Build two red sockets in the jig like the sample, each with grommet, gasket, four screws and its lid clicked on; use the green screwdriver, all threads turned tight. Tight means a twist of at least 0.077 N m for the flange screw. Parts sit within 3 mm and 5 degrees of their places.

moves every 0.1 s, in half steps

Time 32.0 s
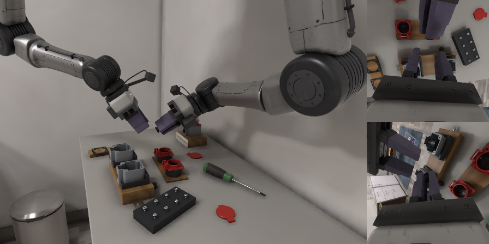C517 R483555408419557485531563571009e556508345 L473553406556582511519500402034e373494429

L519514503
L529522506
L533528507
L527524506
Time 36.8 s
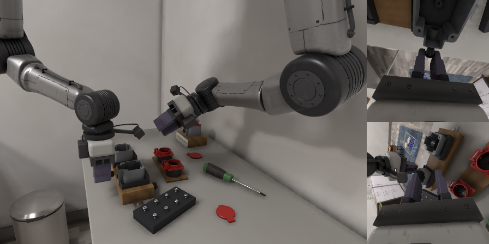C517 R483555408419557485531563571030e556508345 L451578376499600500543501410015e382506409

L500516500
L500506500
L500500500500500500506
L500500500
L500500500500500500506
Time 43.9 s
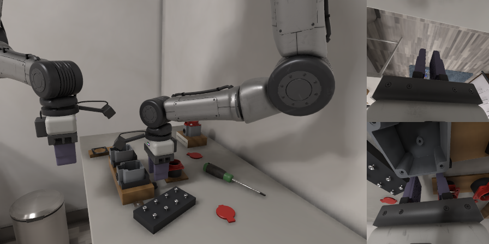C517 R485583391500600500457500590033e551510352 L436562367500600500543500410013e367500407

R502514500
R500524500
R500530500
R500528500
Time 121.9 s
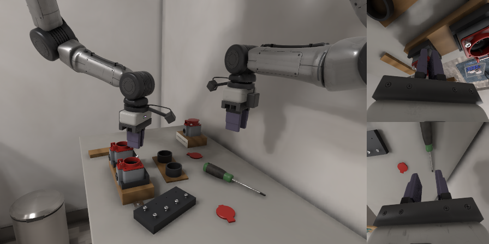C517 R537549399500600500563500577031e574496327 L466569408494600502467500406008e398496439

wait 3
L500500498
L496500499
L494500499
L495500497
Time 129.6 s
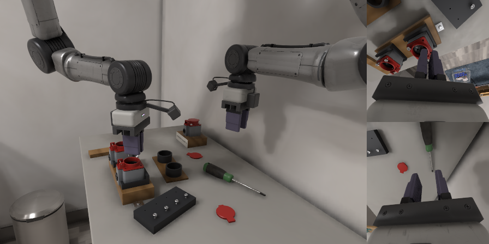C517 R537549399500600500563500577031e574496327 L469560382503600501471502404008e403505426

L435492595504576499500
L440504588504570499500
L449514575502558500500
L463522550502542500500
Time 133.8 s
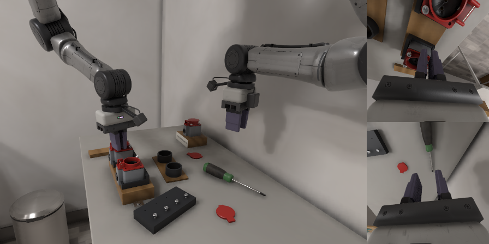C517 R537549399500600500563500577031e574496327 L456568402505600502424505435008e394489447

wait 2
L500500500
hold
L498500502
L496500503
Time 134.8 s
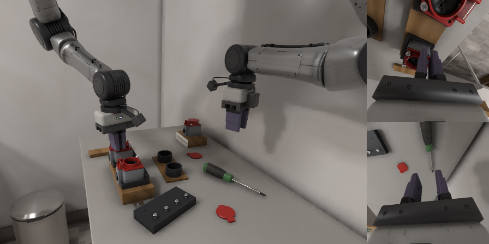C517 R537549399500600500563500577031e574496327 L455568402505600502424505435008e394489447

L501500496
L503500495
L506500497
L504500501
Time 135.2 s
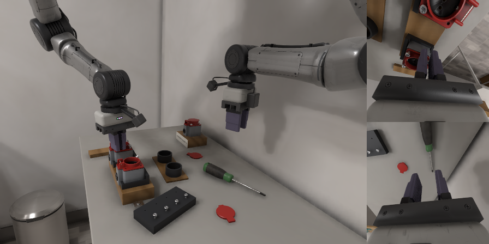C517 R537549399500600500563500577031e574496327 L455568401505600502424505435008e394489446

hold
L498500502
hold
hold
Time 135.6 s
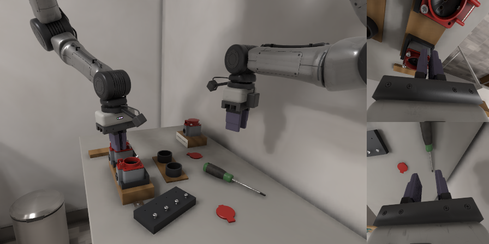C517 R537549399500600500563500577031e574496327 L455568402505600502424505435008e394489447

L500502500
hold
L500502500
hold
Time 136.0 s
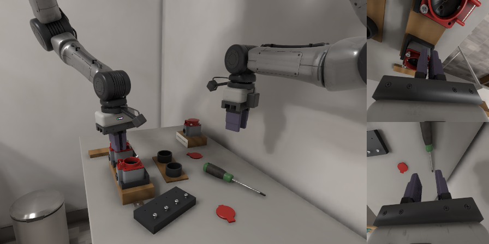C517 R537549399500600500563500577031e574496327 L455569402505600502424505435008e394489447

hold
hold
hold
L500498500500500500512
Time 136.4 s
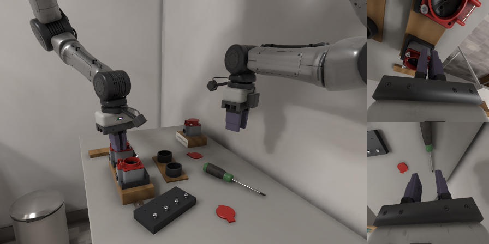C517 R537549399500600500563500577031e574496327 L455569402505600502424505435008e394489447

hold
hold
hold
hold
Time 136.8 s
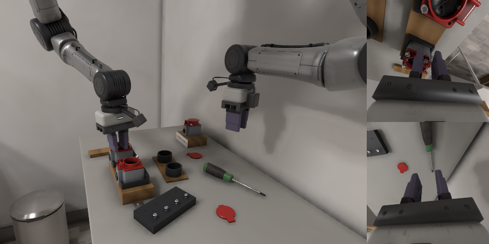C517 R537549399500600500563500577031e574496327 L455568402505600502424505435020e394489447

hold
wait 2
L500494498
L503488495500498500500
L514480484500494500500
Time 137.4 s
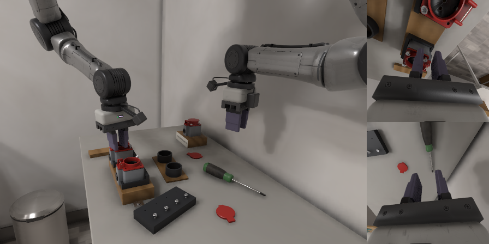C517 R537549399500600500563500577031e574496327 L456567401505600502425505434020e394489447

L525476468500488500500
L540478443498480500500
L553486425498474502500
L563496410498468502500e565556434
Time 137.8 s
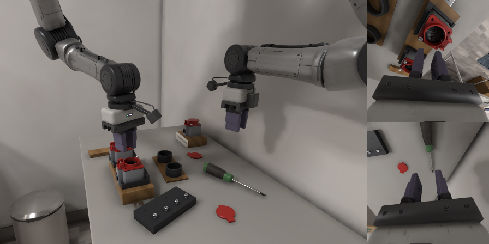C517 R537549399500600500563500577031e574496327 L465563389503600502436504423020e401496440

L568504403496464503500
L568516405496462503500
L565530407498464502500
L563544412498468502500
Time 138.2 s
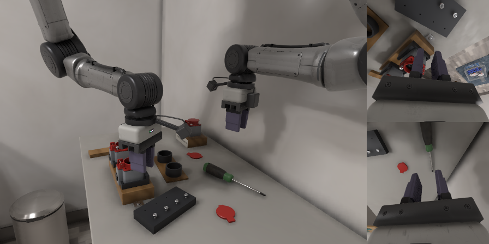C517 R537549399500600500563500577031e574496327 L477566371501600501456501410020e414507422

L558554416498468500500
L552556427500472500500
L542552441500478500500e544512429
L528540459498486500500
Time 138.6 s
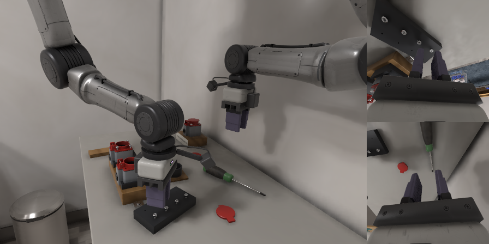C517 R537549399500600500563500577031e574496327 L489579354500600500476500403020e425512403

L515526478500492500500
L505512491500496500500
hold
hold
hold
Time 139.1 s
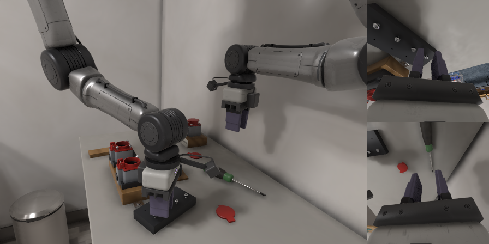C517 R537549399500600500563500577031e574496327 L491581352500600500479500402020e427512399

L500512500
L500522502
L500520500
L500514500
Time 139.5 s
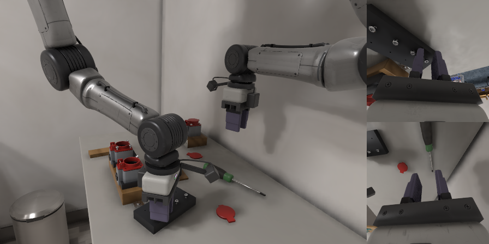C517 R537549399500600500563500577031e574496327 L491584353500600500479500402020e428512398

hold
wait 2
L500500500500500500481
hold
hold
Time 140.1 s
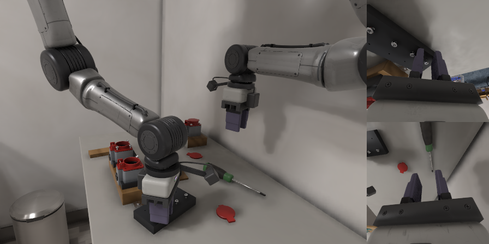C517 R537549399500600500563500577031e574496327 L491585352500600500479500402020e428512397

hold
hold
hold
hold
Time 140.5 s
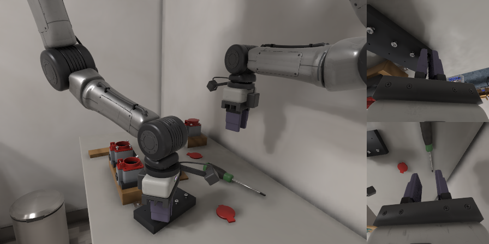C517 R537549399500600500563500577031e574496327 L491585352500600500479500402008e428512397

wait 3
L500492500
L498484502
L495470509
L491458520500502500500
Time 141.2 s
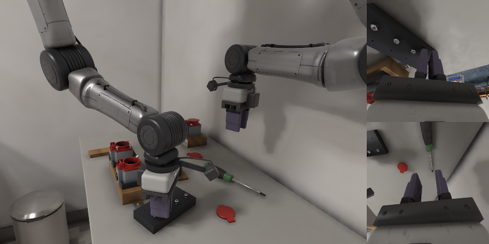C517 R537549399500600500563500577031e574496327 L490582353500600500479500402008e426512399

L482448543500506500500
L474444567500508500500e469488574
L463442589500510502500
L458446597500512502500
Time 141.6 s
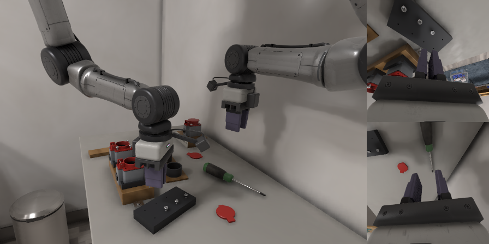C517 R537549399500600500563500577031e574496327 L485570365500600500474500404008e420510413

L463464587500512500500
L470482569500510500500
L482498541
L491508520
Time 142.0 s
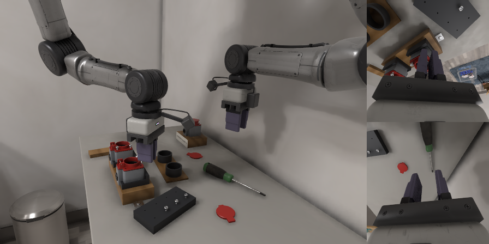C517 R537549399500600500563500577031e574496327 L479565380500600500467500406008e411506425

L499508506
hold
hold
hold
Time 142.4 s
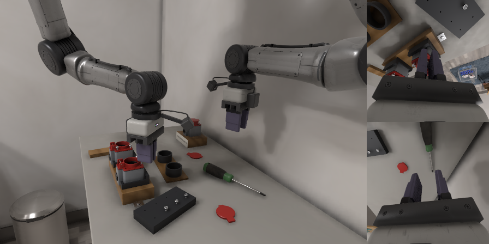C517 R537549399500600500563500577031e574496327 L478566381500600500467500406008e411505425

L498504500
L498508500
L500510500500502500500
L500510498
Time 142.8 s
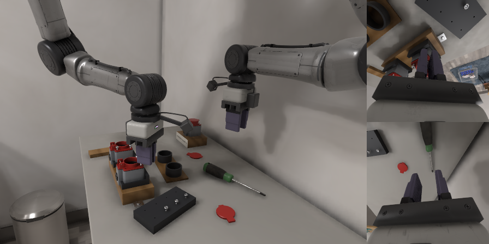C517 R537549399500600500563500577031e574496327 L478568381500600500467500406008e411506425

L500508500
L500506500
hold
hold
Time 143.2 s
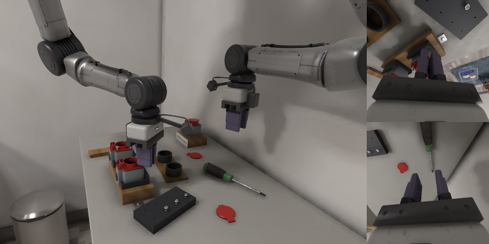C517 R537549399500600500563500577031e574496327 L478569381500600500466500406008e411506424

hold
L500500500500500500512
hold
hold
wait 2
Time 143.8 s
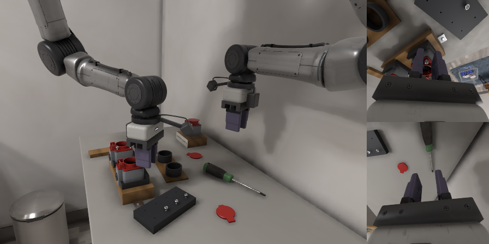C517 R537549399500600500563500577031e574496327 L478569381500600500466500406020e411506424

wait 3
R489508494 L502494500
R478520485500502500489 L503488504
R457538470 L503482520
R441552460500502500500 L504480540
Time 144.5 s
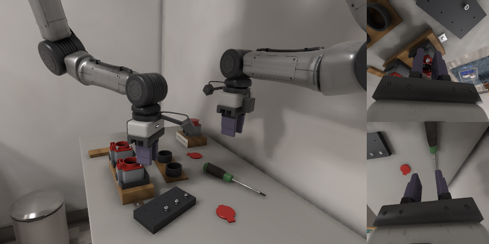C517 R533553396500600500564500577031e571498325 L479567382500600500466500406020e411505426

R426564451500504500500 L504482568e493476546
R419570446 L504486592e488468556
R417572444500504500500 L503490611e485464559
R419570446 L504494617e482462557
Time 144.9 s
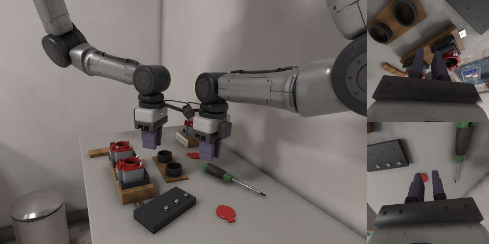C517 R517568385500600500566500575020e559502318 L480564400500600500466500406020e409499436

R425566449500502502500 L504494619e484460553
R435558455500502502500 L504494619e485460549
R453544469 L504494609e488464542
R471528480500502500500 L502494595
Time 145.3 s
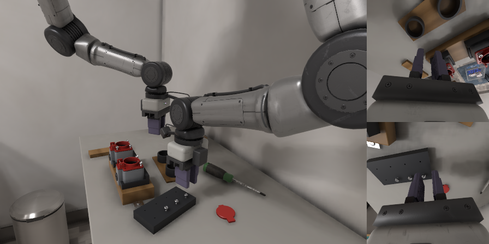C517 R503580376499600500567501574020e549505314 L480562424500600500467500406020e406491447

R489512492 L502496568
L503498544
R500500498 L501498520
hold
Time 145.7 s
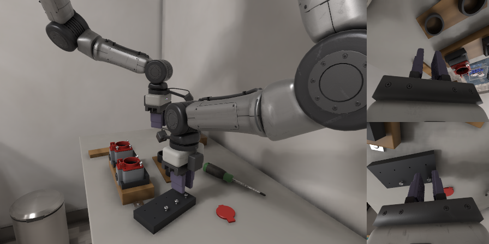C517 R501581375500600500568500574020e547505314 L481562435500600500467500406020e405488450

L500500500
hold
R500502500
R500510500
R498520500
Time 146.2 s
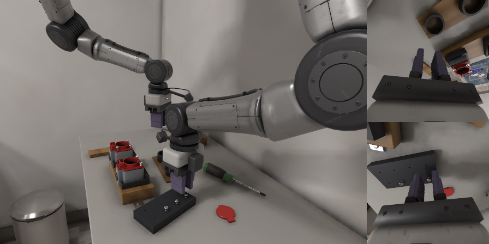C517 R501582375500600500568500574020e547505314 L481562435500600500466500406020e405488450

R498520500
R498514500
hold
R502502500
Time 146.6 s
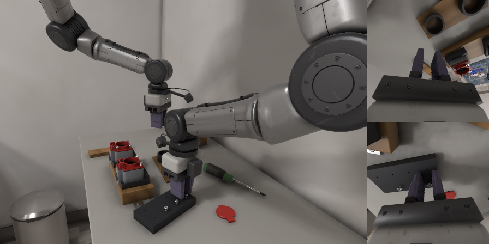C517 R501585375500600500568500574020e546506315 L481562435500600500466500406020e405488450

R500500500500500500481
hold
R500500500
hold
hold
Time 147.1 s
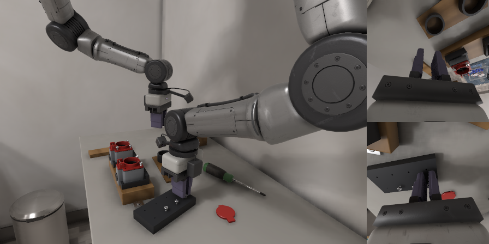C517 R501585375500600500568500574009e546506315 L481562435500600500466500406020e405488450

hold
hold
R500500500
hold
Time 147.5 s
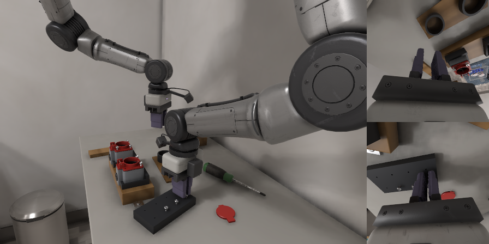C517 R501585375500600500568500574008e546506315 L481562435500600500466500406020e405488450

hold
R500494500
R500486500
R496474501500502500500
